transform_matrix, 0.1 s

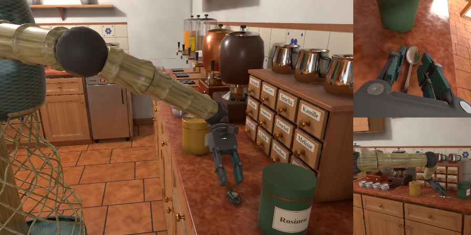R 863 -540 45, 2 -78 -63, -100 -1 -1, 36. Camera 610 -1202 495, 13 93 -35, 99 -14 -1
matrix: 0.001 -1.000 0.017 0.863 -0.630 -0.014 -0.777 -0.540 0.777 -0.010 -0.630 0.045; gripper: 0.036

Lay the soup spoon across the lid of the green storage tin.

matrix: -0.001 -1.000 0.014 0.862 -0.630 -0.010 -0.776 -0.542 0.776 -0.009 -0.630 0.043
